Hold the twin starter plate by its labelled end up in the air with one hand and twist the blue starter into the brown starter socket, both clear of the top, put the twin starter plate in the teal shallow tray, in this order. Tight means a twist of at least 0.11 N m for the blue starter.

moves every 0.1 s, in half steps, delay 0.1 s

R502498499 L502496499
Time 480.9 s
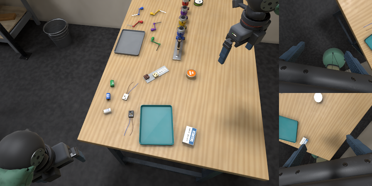C560 R575628360500600500588500548110e696589324 L433651272500600500588500548110e407612149

R499498503500502500500 L502496505
R491498509500506500460 L504496514500502500460
R477498521500516500460 L509498533500504500460
R459502536500524500474 L512498556500506500460
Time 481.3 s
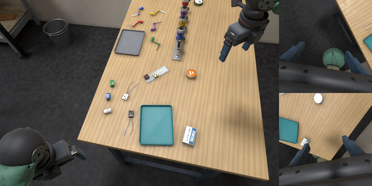C560 R573628362500600500590500543070e693589325 L434651276500600500589500547094e407613153

R441508553499534503500 L515502583500508500460
R423518568499542503500e399500528 L519504605501512502462
R414528576501548502500 L523508619501514502500e528504630
R409538581501550502500 L525512629501514502500e537502639
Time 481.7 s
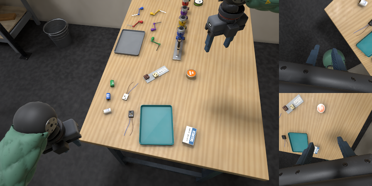C560 R557632375499600499599501516064e676588329 L437652296500600499592500540034e410613173

R412552577501552502500e371526525 L524516632502512499500e542504641
R417564573501552502500 L525524629502512499500e552508639
R423578568501550502500 L524530627503512501500
R428582563501550502500 L524532627503514503500
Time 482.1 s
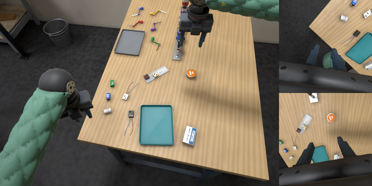C560 R539646391499600498598501479064e654593333 L441658324501600499595499531034e419613199

R439600554499550503500 L524546621501514502500
R444608547499550503500 L523556619501514502500
R455614540501550502500 L522566611503512501500e585534620
R460620533500552500500 L519578605503512501500e592536616
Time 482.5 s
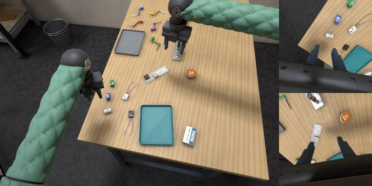C560 R527668402497600497585501447064e637604334 L445669349501600499598500522034e433618222

R471618524500550500500 L516586589503512501500e591542604
R482608515501544502500 L513586567503512501500e581548582
R490586507501538502500 L508576542503510501500
R495570502500530500500 L505566522503508503500
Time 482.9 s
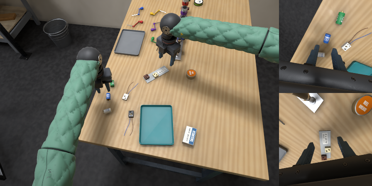C560 R522691406496600497563500422064e628616333 L448687364501600499599499514034e446625236

R497548499500522500500 L501548508503506501500
R498532496501514502500 L500532500501504502500
R501514497501508502500 L500516500
R501504497
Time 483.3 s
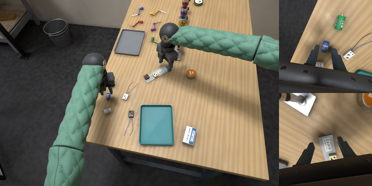C560 R522699406496600497553500415064e627620333 L448695366500600500599500511034e448629238

hold
L501496497
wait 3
R500494496 L502494495
R500492496
L500494496
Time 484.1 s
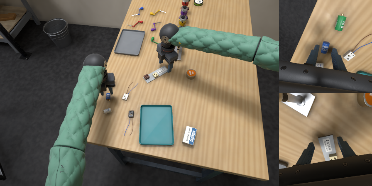C560 R522699406495600497553500415064e627620333 L448695366499600500599501511034e448629238

hold
hold
R502504495 L501508497
R502512495 L503520497500502500500
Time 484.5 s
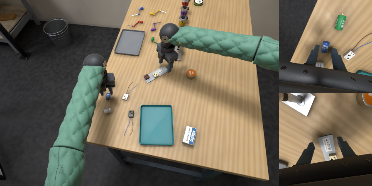C560 R522699406495600497553500415064e627620333 L448696366500600500599500511034e448630238

R502520495 L502530495
R500520496 L501532497
R501514497 L501524497
R501506497 L503514497
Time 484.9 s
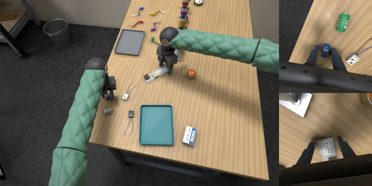C560 R522704406495600497553500415064e626623333 L448703366500600500600500510034e449633238

hold
hold
hold
R501500497500500500460 L499498498500500500466
R501500497500500500460
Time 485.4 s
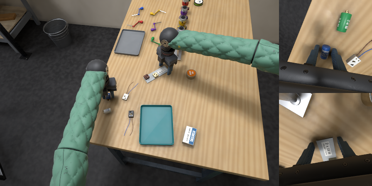C560 R522704406496600497553500415063e626623333 L448703365500600500600500510034e449634238

R503500497500500500460 L501496497
R501500497500500500460
R503500497500500500490
R501500497500500500490
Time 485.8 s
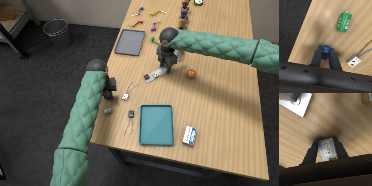C560 R522704405496600497553500415043e626623333 L448703365500600500600500510020e449634238

R501500497500500500490
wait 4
R501492497 L501490497502500499500
R501484497 L501480497503502501500e518498516
R500464496 L501460497503502503500e514484516
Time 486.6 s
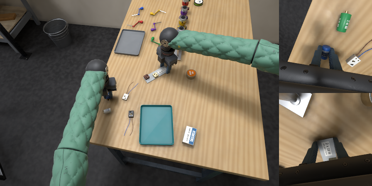C560 R522703406496600497553500415043e626622333 L448702365499600501600500510020e448633237

R499444494 L504442498506502508500
R497426488500502500500 L503422497511500519500
R493414484 L505410496515496533500
R486402473 L505400496524488548500
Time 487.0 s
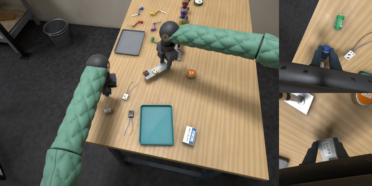C560 R521690404496600497553500415043e628616333 L448688365486599507599513510020e443624234

R479398463e472460495 L512400497533480558500e493434499
R472402451500502500500 L519402494542478558500
R462412440 L530402493551478554500
R455430428 L539408489561480547500
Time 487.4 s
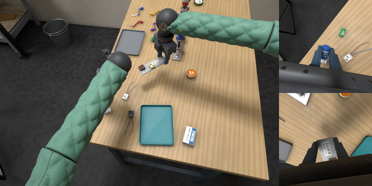C560 R515671395496600498552500414043e629605333 L452668365446579529583544533020e439610229

R451446426500502500500 L550416489566484540500
R453462425 L560424486573486535500e505498506
R458472431 L564438486576488527500e510512513
R466484445498502501500 L562454487579490519500e512534517
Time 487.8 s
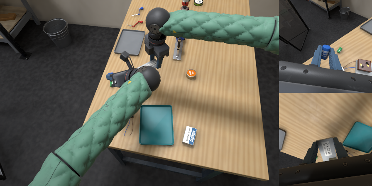C560 R506663380496600498551500414043e626600332 L463653362426543552567539563020e438607227

R473492455 L559468489579490515500e517550523
R482494471 L548482494568492511500e521552528
R491498480e472514497 L540494497555496506500e525550531
R498496490e472508497 L526500499539498504500
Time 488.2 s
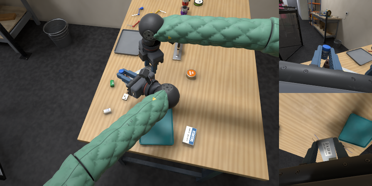C560 R501662374496600497550500413043e624599332 L474648361421508561562508578020e440614231

Re477510497 L514500498523498503500
R500494496 L505498498512498501500
L504498498
hold
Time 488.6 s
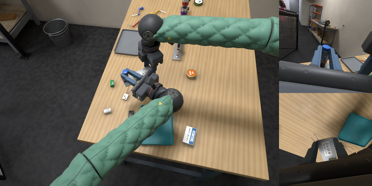C560 R501662373495600497550500414043e624598332 L476649361421500561561500579020e442617232

hold
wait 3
L499498498
hold
hold
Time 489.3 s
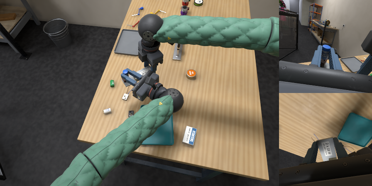C560 R501662373495600497550500414043e624598332 L475649362421500561561500579020e442618232

hold
L498498501
L493502503
L494504501
L497504499
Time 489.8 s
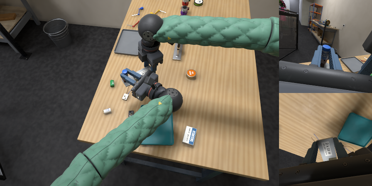C560 R501662373495600497550500414043e624598332 L474650362421500561561500579020e442618232

L501502497
L501502497
L501502497
L501502497
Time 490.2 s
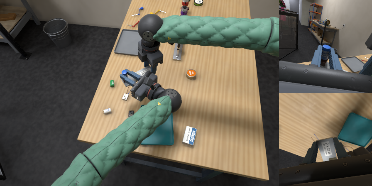C560 R501662373495600497550500414043e624598332 L474651362421500561561500579020e442619232

L501504497
L501504497
hold
hold
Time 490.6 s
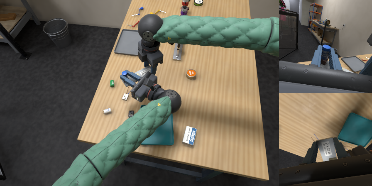C560 R501662373496600497550500414043e624598332 L474652362421500561561500579020e442620232

R501496497
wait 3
L502498499500508500500
L502498499500520500500e486500484
L502498499500536500500
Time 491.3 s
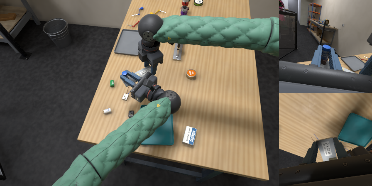C560 R501662373496600497550500414043e624598332 L474653363424500566566500576020e440619230

L502496499500546500500e456492447
L504498498500550500500
Re479516496 L504496498500550500500e459492444
L504496500500550500500
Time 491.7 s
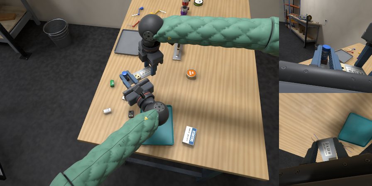C560 R501662373495600497550500413043e624598332 L475652363451500587587499549020e430616217

L506498499501550502500e465494446
L506498499501550502500
L508496499500546500500
L507496497498538501500
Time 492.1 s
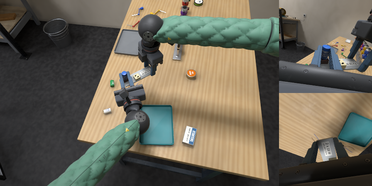C560 R501662373495600497550500413043e624598332 L475652363483500599599499517020e422615205

Re477514497 L505498498500532500500e489518481
L506498499500522500500
L506498499500516500500
hold
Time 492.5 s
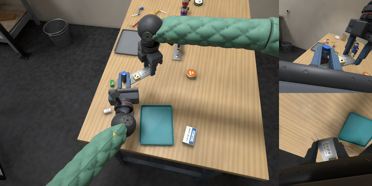C560 R501662373496600497550500413043e624598332 L475653363498500600600499502020e420616200

hold
hold
L506496499501502502516
hold
hold
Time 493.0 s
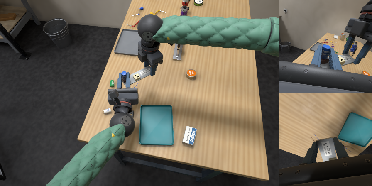C560 R501662373495600497550500413043e624598332 L476653363500500600600500500029e420616200

L502496499
L500496480
L501496449
Re481514497 L502494407e474504442
